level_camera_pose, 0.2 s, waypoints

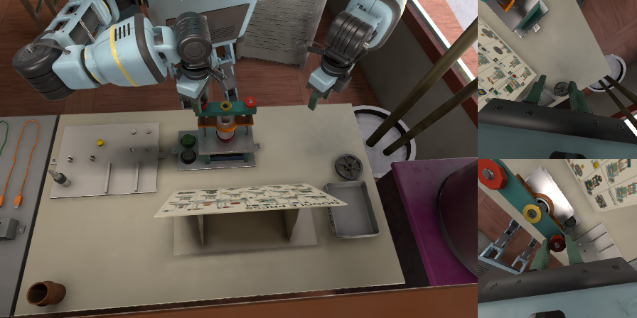R -76 616 462, 0 100 0, -38 0 -93, 30. L 236 614 481, 0 100 0, 73 0 68, 44. Base. Camera 866, 3 90 44, 100 -4 0
R481654366500600500462500407030 L559653370500600500573500568044 B500500500

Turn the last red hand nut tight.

R481654366500600500406500467000
